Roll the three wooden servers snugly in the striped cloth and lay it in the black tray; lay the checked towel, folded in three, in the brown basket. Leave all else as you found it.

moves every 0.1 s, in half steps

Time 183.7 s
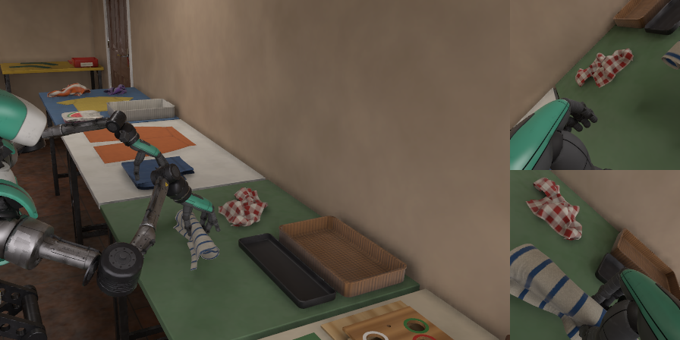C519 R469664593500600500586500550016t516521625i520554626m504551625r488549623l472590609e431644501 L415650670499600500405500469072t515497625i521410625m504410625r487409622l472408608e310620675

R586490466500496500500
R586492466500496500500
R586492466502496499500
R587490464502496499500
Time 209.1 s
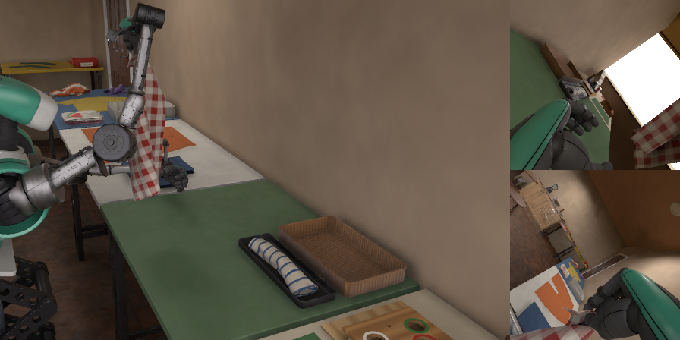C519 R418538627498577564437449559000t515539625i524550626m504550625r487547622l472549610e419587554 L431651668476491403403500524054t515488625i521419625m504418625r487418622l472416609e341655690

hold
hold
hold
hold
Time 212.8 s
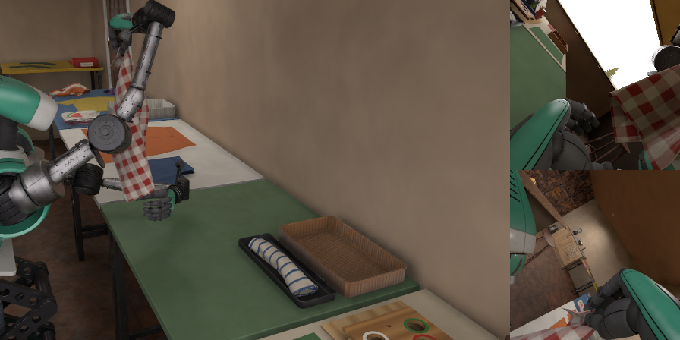C519 R408536622475577559420449533000t515539625i524550626m504550625r487547622l472549610e415582557 L419654621419491442442500581054t515488625i521419625m504418625r487418622l472416609e361655668

hold
hold
hold
hold
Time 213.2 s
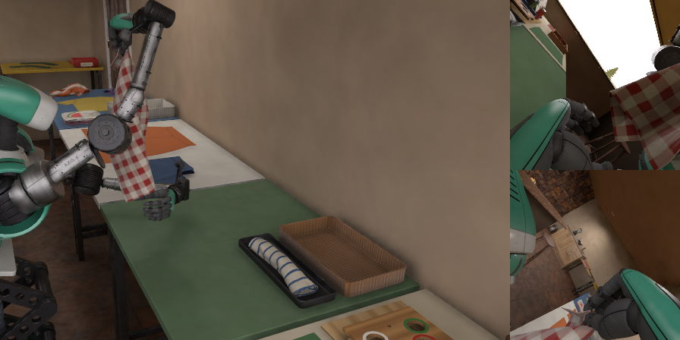C519 R408536622475577559420449533000t515539625i524550626m504550625r487547622l472549610e415582557 L419654621419491442442500581054t515488625i521419625m504418625r487418622l472416609e361655668

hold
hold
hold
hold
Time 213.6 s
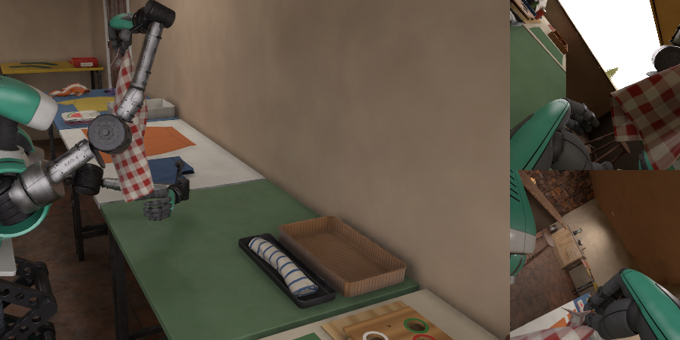C519 R408536622475577559420449533000t515539625i524550626m504550625r487547622l472549610e415582557 L419654621419491442442500581054t515488625i521419625m504418625r487418622l472416609e361655668

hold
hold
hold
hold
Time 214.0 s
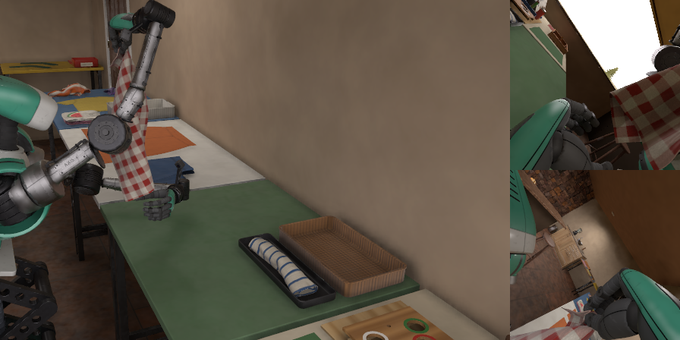C519 R408536622475577559420449533000t515539625i524550626m504550625r487547622l472549610e415582557 L419654621419491442442500581054t515488625i521419625m504418625r487418622l472416609e361655668

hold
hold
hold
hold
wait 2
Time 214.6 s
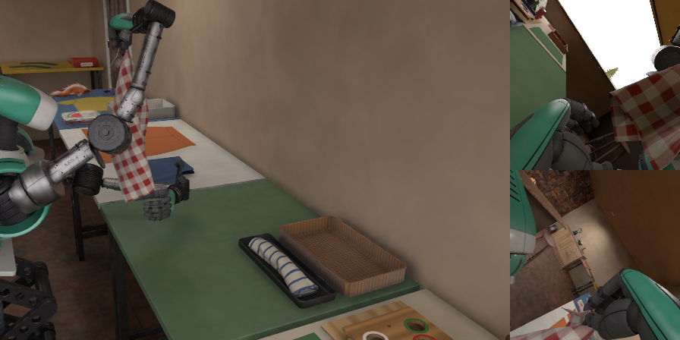C519 R408536622475577559420449533000t515539625i524550626m504550625r487547622l472549610e415582557 L419654621419491442442500581054t515488625i521419625m504418625r487418622l472416609e361655668

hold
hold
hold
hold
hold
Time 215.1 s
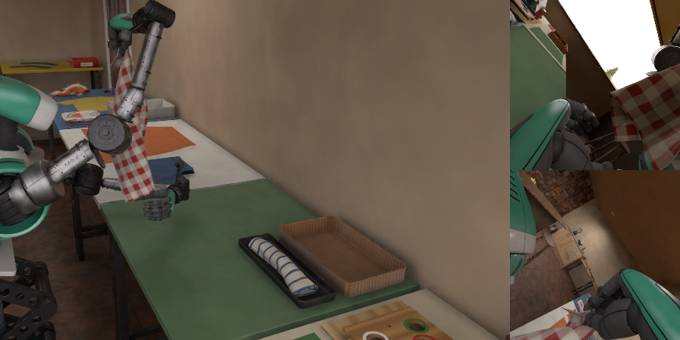C519 R408536622475577559420449533000t515539625i524550626m504550625r487547622l472549610e415582557 L419654621419491442442500581054t515488625i521419625m504418625r487418622l472416609e361655668

L489498486498502501500
L477494472497506503500
L471490464497508505500
L471486464495506507500
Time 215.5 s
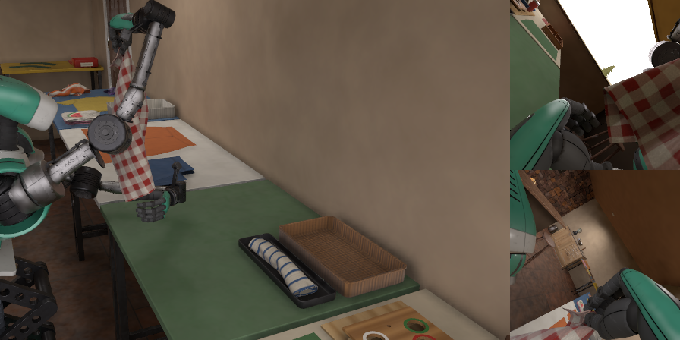C519 R408536622475577559420449533000t515539625i524550626m504550625r487547622l472549610e415582557 L414653616417488445445500584054t515488625i521419625m504418625r487418622l472416609e358658669

L476480471495506509500
L481472480492504512500
L487468487492502512500
L488472492492502512500
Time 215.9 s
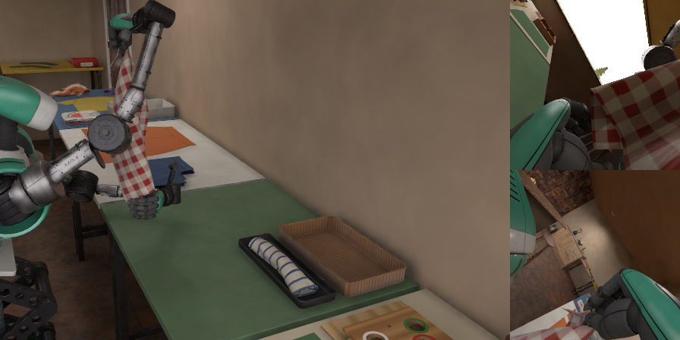C519 R408536622475577559420449533000t515539625i524550626m504550625r487547622l472549610e415582557 L411647612417478448447500585054t515488625i521419625m504418625r487418622l472416609e355662669

L493482495
hold
hold
hold
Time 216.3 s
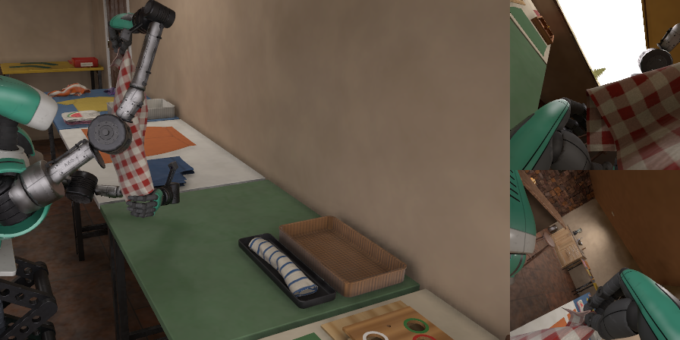C519 R408536622475577559420449533000t515539625i524550626m504550625r487547622l472549610e415582557 L410645612417476449447500585054t515488625i521419625m504418625r487418622l472416609e354663669

hold
hold
hold
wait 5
Lt500496500i500504500m500504500r500504500l500504500
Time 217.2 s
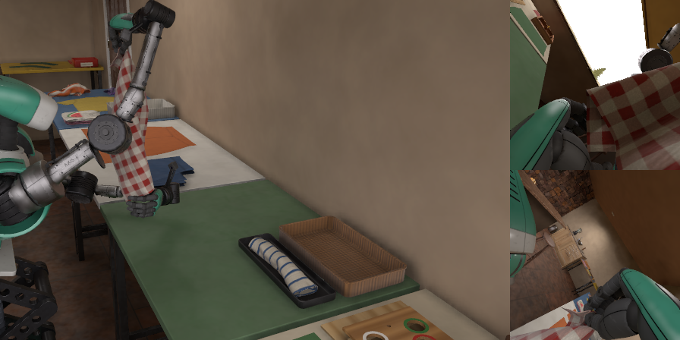C519 R408536622475577559420449533000t515539625i524550626m504550625r487547622l472549610e415582557 L410646612417476449447500585054t515488625i521419625m504418625r487418622l472416609e354663669

Lt500495500i500505500m500505500r500505500l500506500
Li500505500m500505500r500505500
Lt500496500i500505500m500505500r500505500l500506500
Lt500496500i500505500m500505500r500505500l500506500
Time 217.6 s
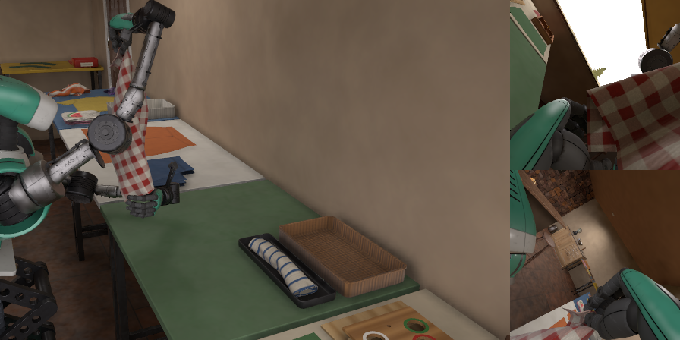C519 R408536622475577559420449533000t515539625i524550626m504550625r487547622l472549610e415582557 L410646612417476449448500585045t515483625i521424625m504423625r488423622l472422609e354663669

Lt500496500i500505500m500505500r500505500l500505500
Lt500495500i500505500m500505500r500505500l500505500
Lt500495500i500505500m500505500r500505500l500505500
Lt500495500i500505500m500505500r500505500l500505500
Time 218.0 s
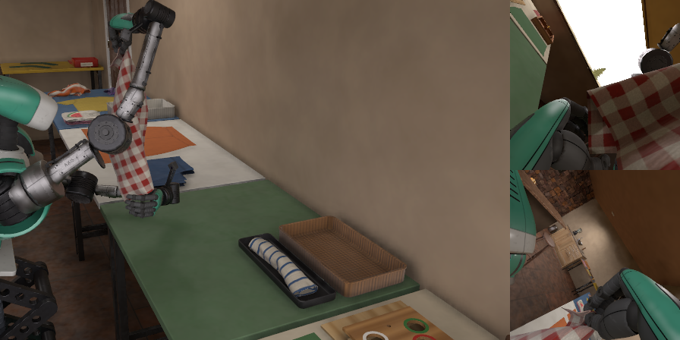C519 R408536622475577559420449533000t515539625i524550626m504550625r487547622l472549610e415582557 L410646612417476449448500585032t515478625i521431625m504431626r488430622l472430609e354663669

Lt500495500i500505500m500505500r500505500l500505500
Lt499495500i500505500m500505500r500505500l500505500
Lt499494500i500505500m500506500r500505500l500505500
Lt500494500i500506500m500506500r500505500l500505500
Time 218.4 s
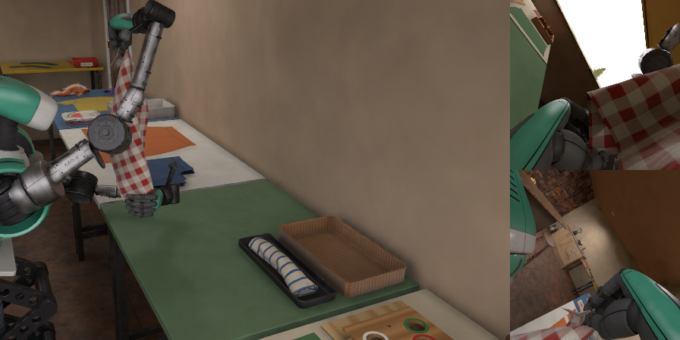C519 R408536622475577559420449533000t515539625i524550626m504550625r487547622l472549610e415582557 L410646612417476449447500585019t515472625i521437626m504437626r488436622l472436609e354663669

Lt500494500i500506500m500506500r500505500l500505500
Lt500494500i500506500m500506500r500505500l501505500
Lt500494500i500506500m500506500r500505500l501505500
Lt500494500i500506500m500506500r500505500l500505500
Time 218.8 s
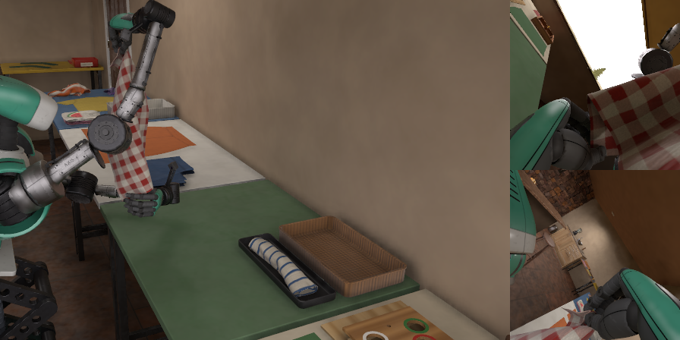C519 R408536622475577559420449533000t515539625i524550626m504550625r487547622l472549610e415582557 L410646612417476449447500585005t515464625i521444626m504444626r488442622l473442609e354663669

Lt500494500i500506500m500506500r500506500l500505500
Lt500494500i500507499m500506500r500506500l500505500
Lt500492499i500507498m500506499r500506500l500505500
Li500506498r500505500l500504500
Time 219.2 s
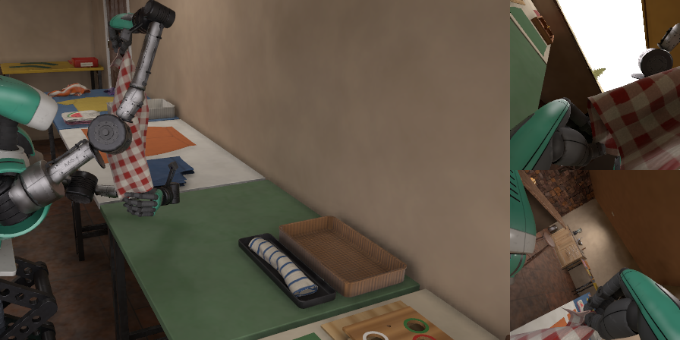C519 R408536622475577559420449533000t515539625i524550626m504550625r487547622l472549610e415582557 L410646612417476449447500585000t515462626i521448626m504451626r487449622l472448609e354663669

Lt501489496i499507497
Lt502479492i498512496m501506497
Lt503470487i498516493m501508495
Lt503468486i498516493m501508495
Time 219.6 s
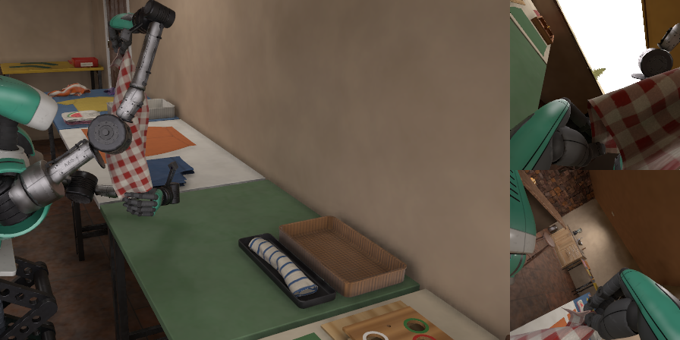C519 R408536622475577559420449533000t515539625i524550626m504550625r487547622l472549610e415582557 L410646612417476449447500585000t515461625i520449626m504452626r487453622l472451609e354663669

hold
hold
hold
Lt502472487
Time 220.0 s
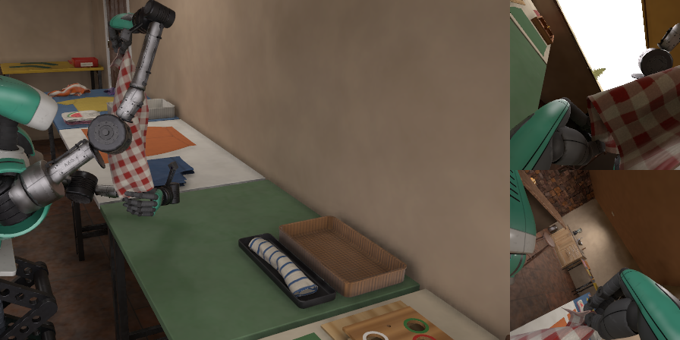C519 R408536622475577559420449533000t515539625i524550626m504550625r487547622l472549610e415582557 L410646612417476449447500585000t516458625i524449626m504453625r487453622l472451609e354663669

hold
hold
hold
hold
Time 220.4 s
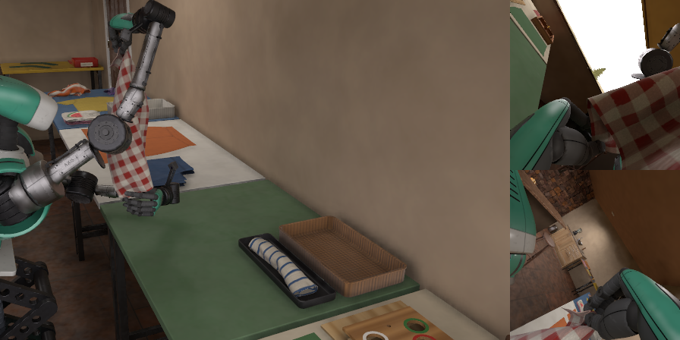C519 R408536622475577559420449533000t515539625i524550626m504550625r487547622l472549610e415582557 L410646612417476449447500585000t516458625i524449626m504453625r487453622l472451609e354663669

hold
hold
hold
R508504481494510505500 L488500520507494496500
R515510462489518512500 L475502542516488492500e462496557
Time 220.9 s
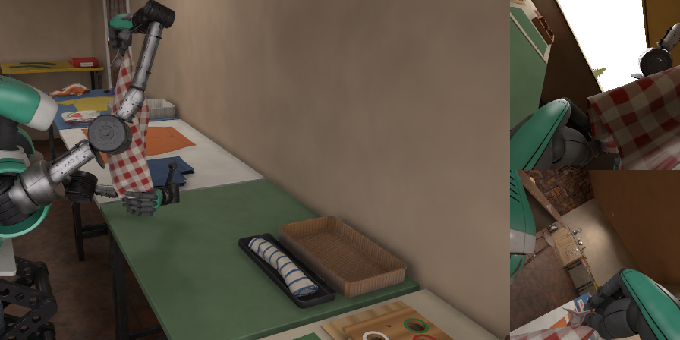C519 R409537620476578558422449536000t515539625i524550626m504550625r487547622l472549610e416583556 L410646613418478448446499584000t516458625i524449626m504453625r487453622l472451609e353663671

R522514448487524516500 L469502557522484489500
R525516446484526516500 L466502559524482488500
R527516444483528517500 L464500560523482487500
R524520444484528518500 L464498560523482487500
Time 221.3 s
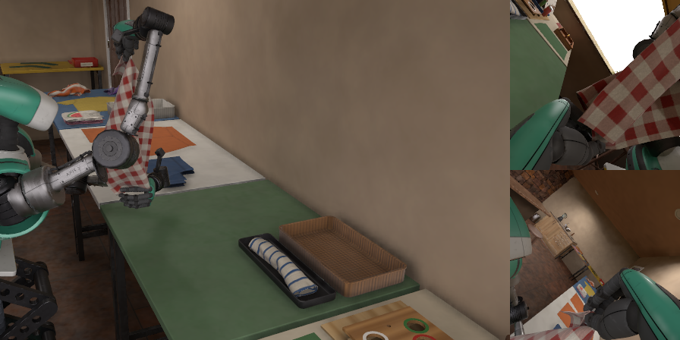C519 R414540609477581554437445555000t515539625i524550626m504550625r487547622l472549610e422589546 L403647624424494435436491576000t516458625i524449626m504453625r487453622l472451609e341661685

R522524445484526518500e516526438 L464494560524482488500
R525526446483526517500 L466492559524482488500
R525530448483528517500 L466488556523484487500
R523534450484528518500 L468484555523484487500e442466545
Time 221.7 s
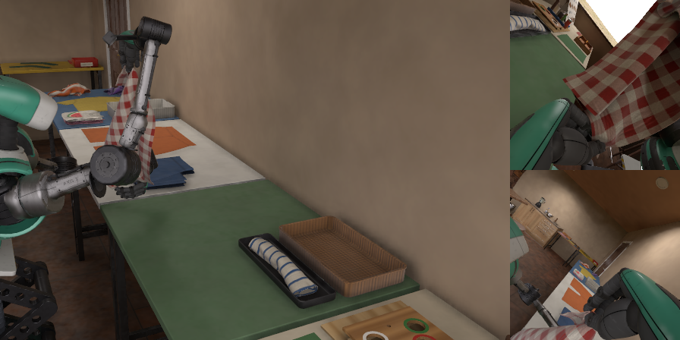C519 R419546598476584549456446572000t515539625i524550626m504550625r487547622l472549610e424595533 L396646636434512426425485565000t516458625i524449626m504453625r487453622l472451609e328657695

R523540450484526518500 L468478555524482488500
R523542450483526517500 L469476554525482487500
R520544452483526517500 L469472551525484487500m501506497
R519548454483528517500 L470468548523484487500
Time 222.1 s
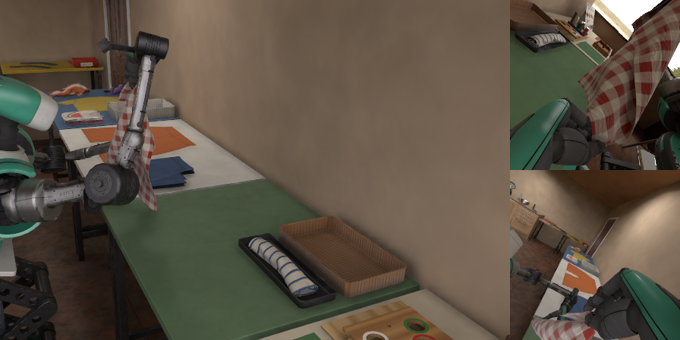C519 R424555588474586544479450584000t515539625i524550626m504550625r487547622l472549610e425602521 L390642647445532423416482552000t516458625i524449626m504454624r487453622l472451609e316649703

R517552458483528517500e485530432 L470466545523482487500
R517554460483528517500 L473464543524482488500
R515558462484526518500 L475460539524482488500
R515560465484526518500 L476458537523484487500
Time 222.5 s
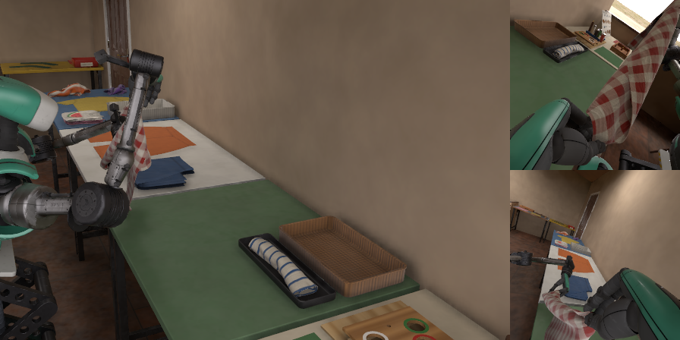C519 R427567579471587540503459591000t515539625i524550626m504550625r487547622l472549610e421609507 L385635657460549423409483537000t516458625i525449626m505454624r487453622l472451609e305640707

R513564466483526517500 L477456535523484487500
R513566469483528517500 L478454533524482488500
R511568473483528517500 L480452529524482488500
R508570475483526517500 L483450524524482488500
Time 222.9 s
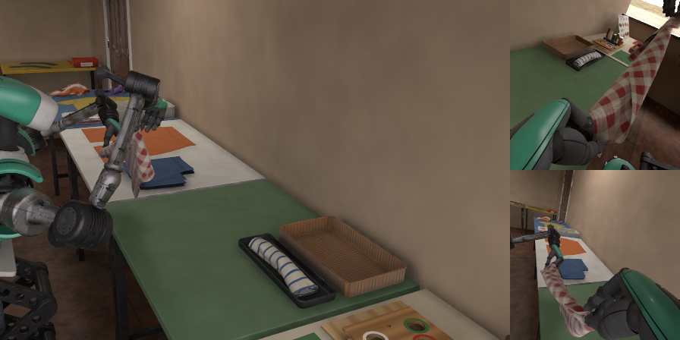C519 R430581573467588535526472593000t515539625i524550626m504550625r487547622l472549610e414615495 L381626664474565429403487522000t516458625i525449626m505454624r487453622l472451609e296632708

R506572479483526517500 L485448520523482487500
R504572483484528518500 L486448517523482487500e470464499
R500576484484526518500 L482450512523484487500
R493580482485522520500 L478454508521488488500
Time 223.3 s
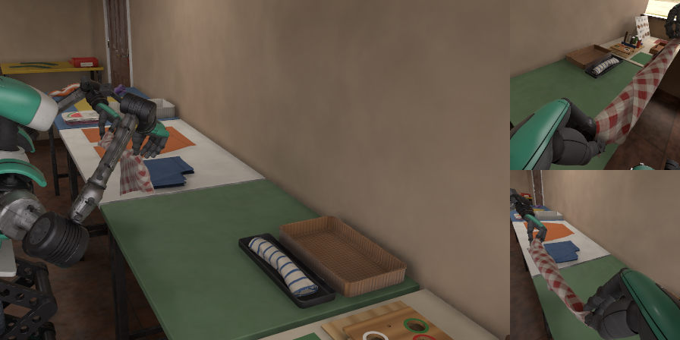C519 R430597569462587532546488588000t515539625i524550626m504550626r487547622l472549610e404618483 L379616668490578439401494508000t516458625i525449626m505454624r487453622l472451609e289625708

R478584474488512523500 L466468500512496490500
R463584468493500526500 L451486491502506493500
R450572464499486524500 L442514480489516496500
R444562466507478521500e431482469 L440538474482524500500
